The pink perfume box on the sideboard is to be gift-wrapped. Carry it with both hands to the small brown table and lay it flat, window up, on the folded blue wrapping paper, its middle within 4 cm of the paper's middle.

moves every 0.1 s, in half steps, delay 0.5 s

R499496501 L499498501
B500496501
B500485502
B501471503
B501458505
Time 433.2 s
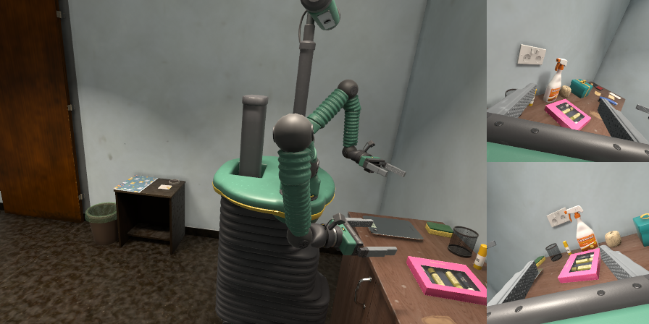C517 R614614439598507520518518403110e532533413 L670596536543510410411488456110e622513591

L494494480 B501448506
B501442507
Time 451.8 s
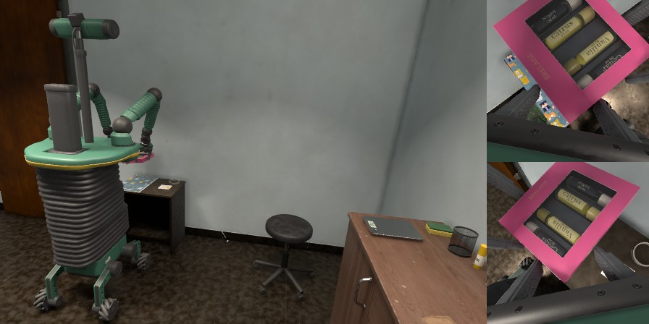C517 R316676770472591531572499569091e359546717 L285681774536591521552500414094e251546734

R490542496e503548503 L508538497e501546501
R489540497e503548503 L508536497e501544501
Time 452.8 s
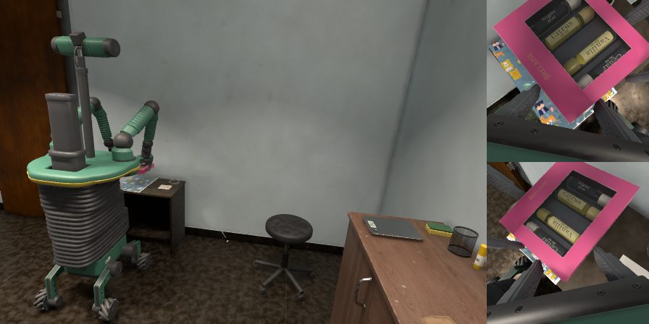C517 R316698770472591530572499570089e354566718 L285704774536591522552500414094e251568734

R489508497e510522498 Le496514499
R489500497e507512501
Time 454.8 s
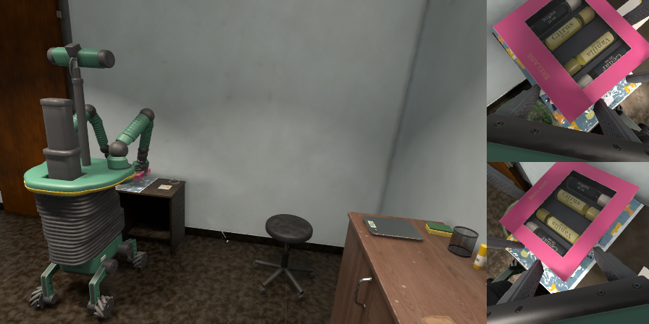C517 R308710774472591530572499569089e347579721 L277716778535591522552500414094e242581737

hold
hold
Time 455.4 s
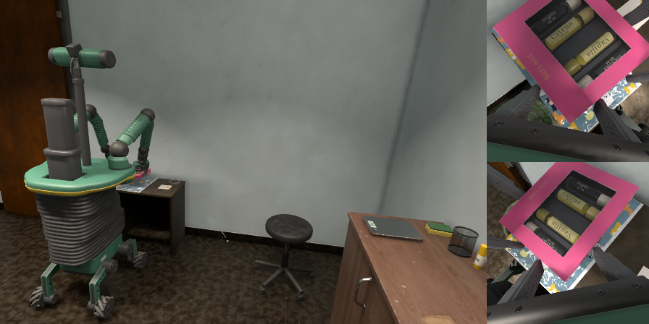C517 R308710774472591530572499569088e346579721 L276716778535591522552500414094e242581737

R490548499e499552507 L510544498e504552504
R489546497e500552506 L508542497e503548503
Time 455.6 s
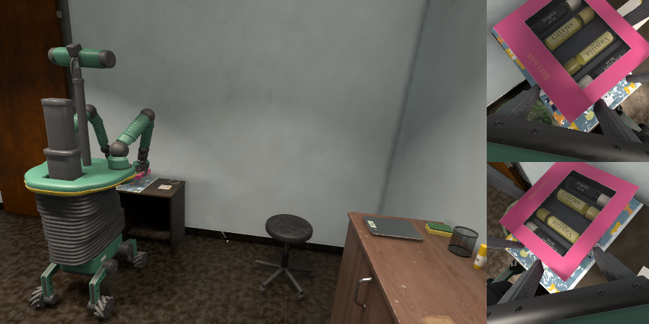C517 R308710774472591530572499569088e346579721 L276716778535591522552500414094e242581737

R489536497e510548498 L508532497e499542499
R489518497e514534494 L508516497e494526497
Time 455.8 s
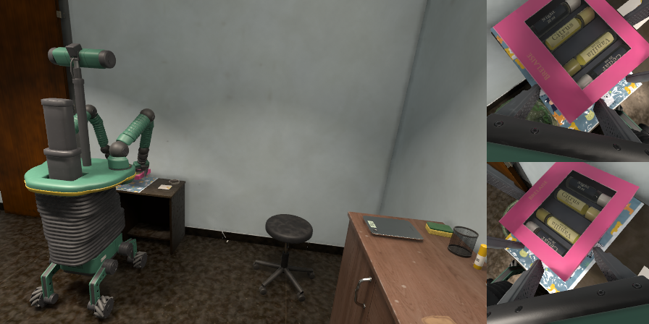C517 R308711774472591530572499569088e346580721 L276717778535591522552500414094e242582737

L510500496e496510499
Le497504503
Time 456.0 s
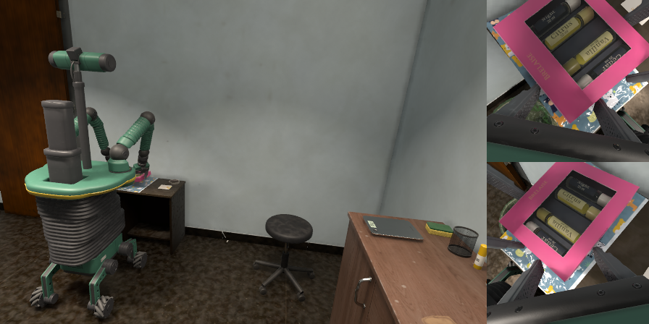C517 R308717774472591530572499569088e346585721 L276722778535591522552500414094e242587737

hold
L508496497500504497497
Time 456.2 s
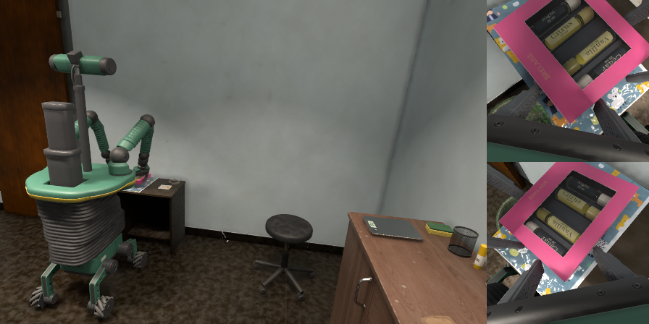C517 R308722774472591530572499569088e345590722 L276728778535591521552500414094e243592737

hold
hold
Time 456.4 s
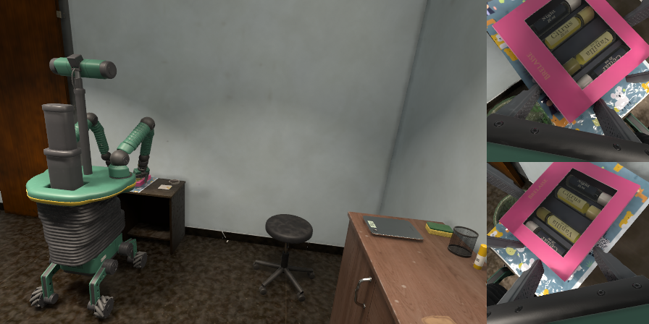C517 R308725774472591531572499569088e346593721 L276730778535591522552501414094e242595737

hold
R487506499 L515498496
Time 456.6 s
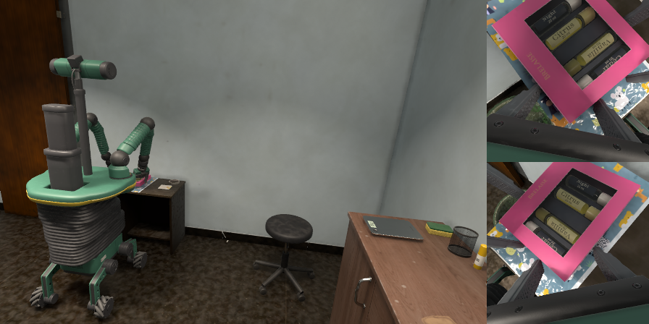C517 R308725774472591531572499569088e346593721 L276730778535591522552500414093e242595737

R486516497 L518498495
R484522499 L520498494
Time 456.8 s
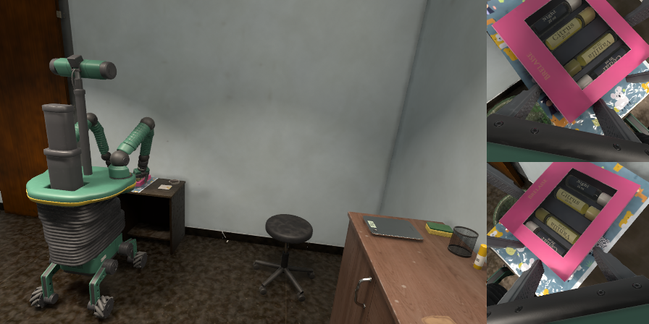C517 R308725774472591531572499569088e345593721 L276730778535591522552500414093e242595737

R483522497 L518500495
R482518499 L517500494
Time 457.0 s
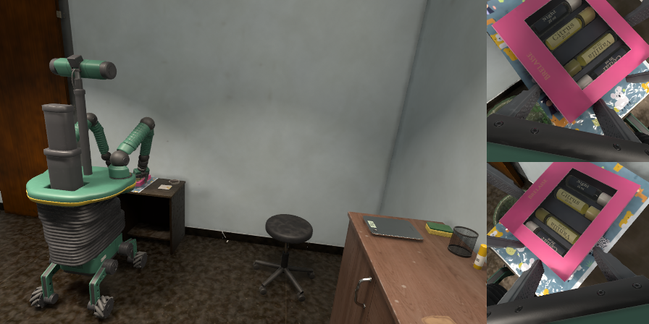C517 R308725774472591531572499569088e345593721 L276730778535591522552500414093e242595737

R480512497 L517500494500504494500
R480506497
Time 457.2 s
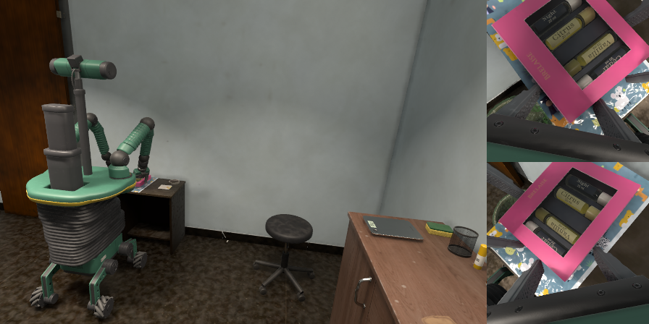C517 R308726774472591531572499569088e345594721 L277730778535591522552501414093e242595737

hold
hold
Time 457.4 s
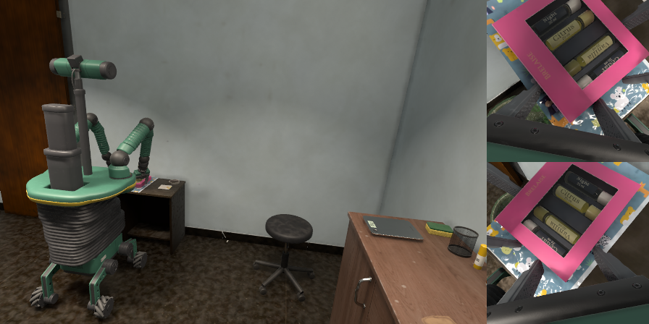C517 R308728774473591531573499569088e343595723 L277731779534591522552501414093e243595737

R489504495500494503522 L508500491499504496517
R498500490 L498496490
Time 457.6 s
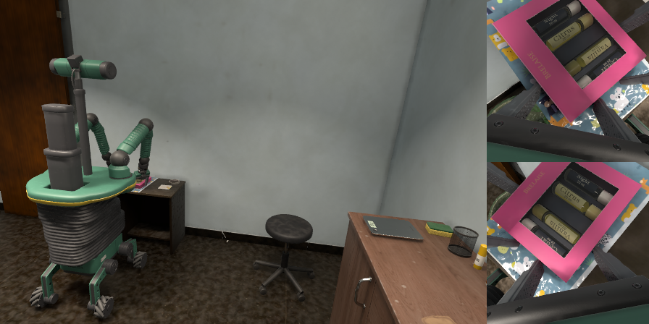C517 R308730774473591531573499568088e342596724 L277731779534591523552502415093e243595737

R514488483 L481486488
R531470477 L462468488
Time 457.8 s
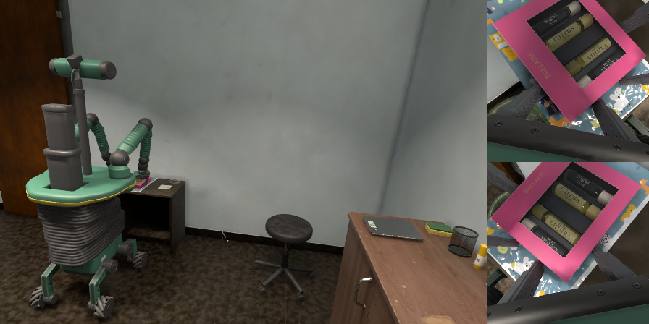C517 R308730774473591532573498568088e340596725 L277731779534591523552502415093e244595737

R533436471499498501500 L457436481
R531410468 L459410477
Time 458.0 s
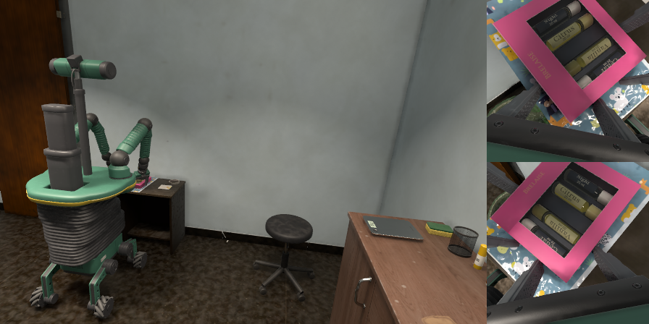C517 R308730774473591532573498568088e340596725 L277731779535591523552502415093e244595737

R529396470e599470395 L464396477
R524396470e576474396 L469396478
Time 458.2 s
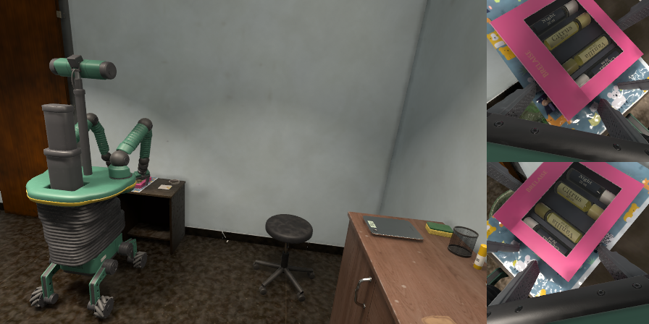C517 R308730773472591531572498570110e340596725 L276730778536591522551501414110e243595736

R518404476e555480409 L473408482
R515418481 L479420485
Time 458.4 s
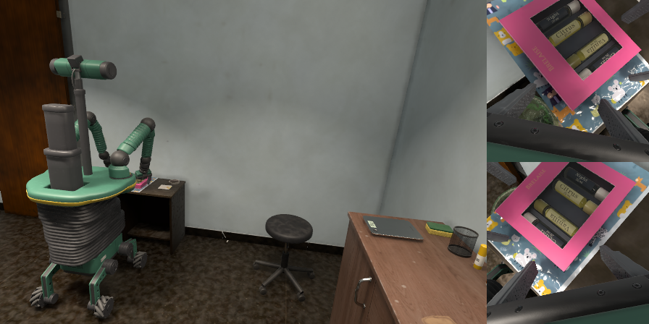C517 R312726771471591531571499570110e346594721 L272726776536591522551500414110e240593735

R510438487 L483438489
R505456489 L487456493
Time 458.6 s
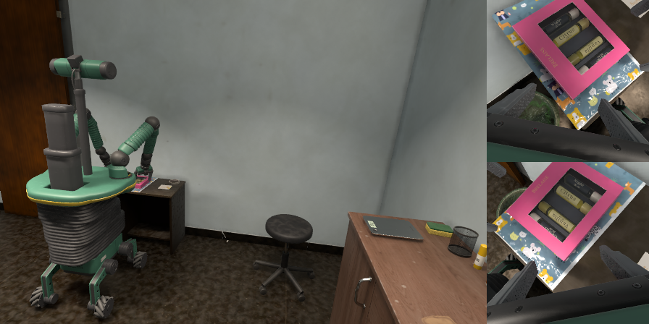C517 R315716768471591531571499570110e356590712 L268716774536590522551501414110e235585730

R501476493 L493476496
hold
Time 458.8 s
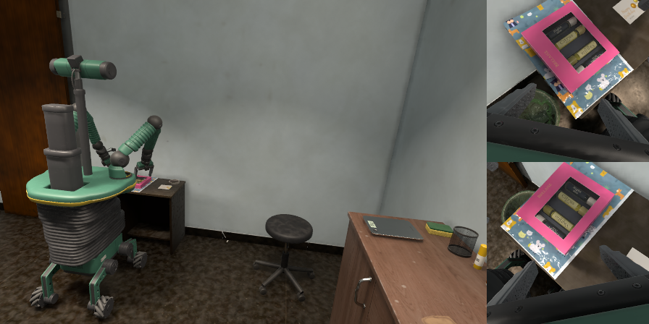C517 R318705765471591531571499570110e364587701 L265706772537590522551501414110e233577721

hold
hold
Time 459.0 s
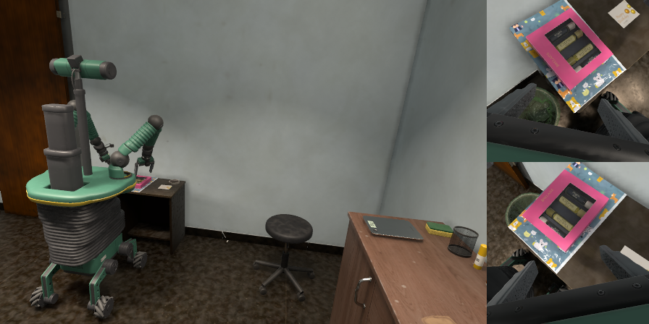C517 R320697763471591531571499570110e368584692 L263698771537590522551500414110e233572714

R499496499
hold
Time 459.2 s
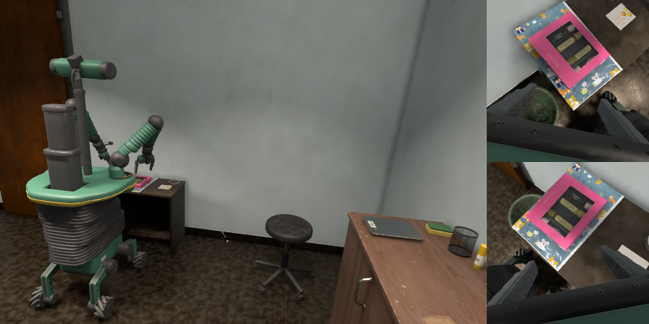C517 R320694762471591531571499570110e369584688 L262694770537590522551500414110e232570710

hold
hold
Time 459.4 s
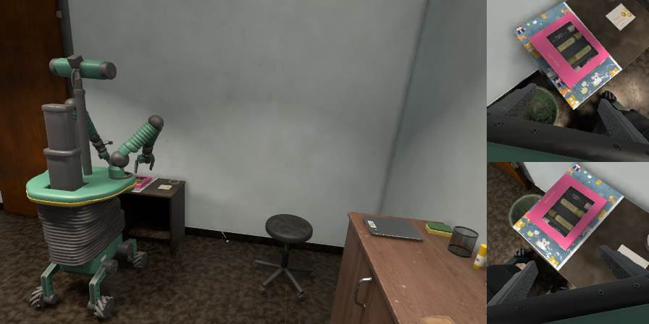C517 R320693762471591530571499570110e370584687 L262694770536591522551500414110e232569709

hold
hold
hold
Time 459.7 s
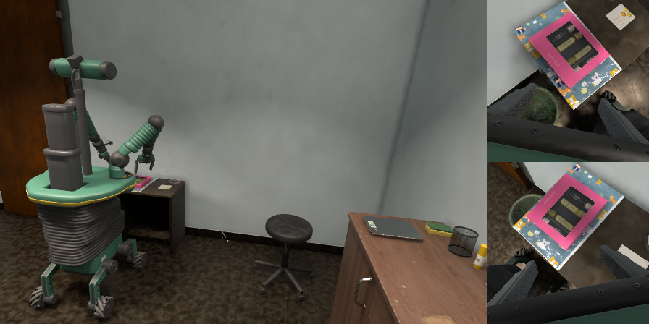C517 R320693762471591530571499570110e370584687 L262694770536591522551500414110e232569709

hold
hold
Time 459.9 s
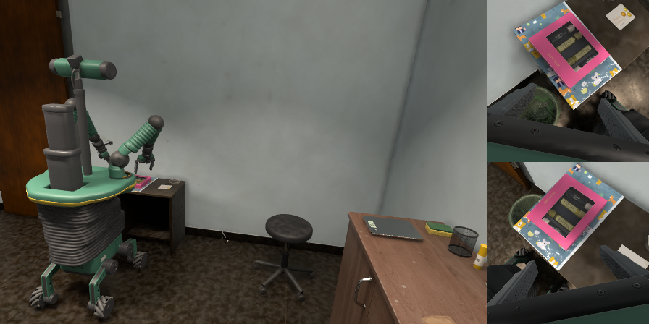C517 R320693762471591530571499570110e370584687 L262694770536591522551500414110e232569709

hold
hold
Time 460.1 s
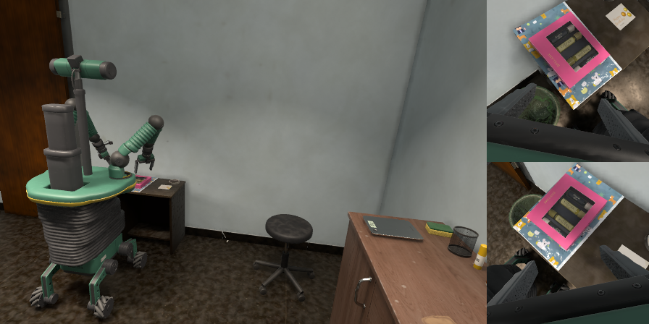C517 R320693762471591530571499570110e370584687 L262694770536591522551500414110e232569709

hold
hold
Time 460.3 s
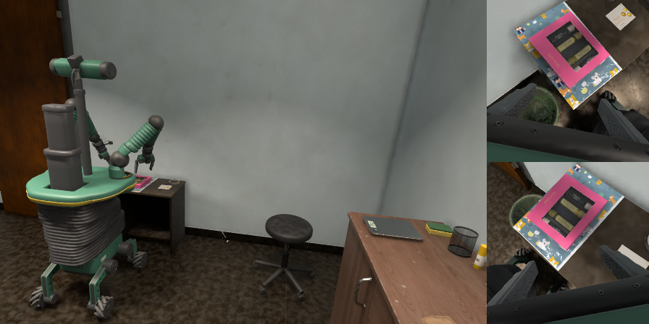C517 R320693762471591530571499570110e370584687 L262694770536591522551500414110e232569709

hold
hold
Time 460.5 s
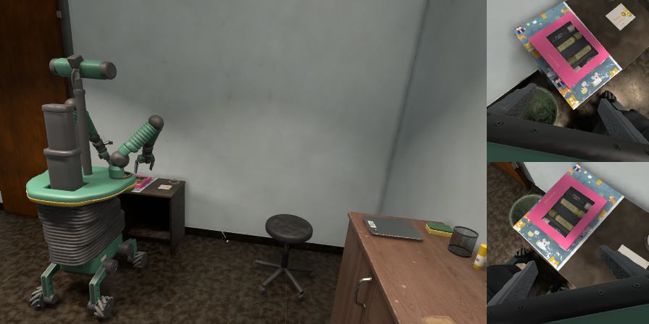C517 R320693762471591530571499570110e370584687 L262694770536591522551500414110e232569709

done
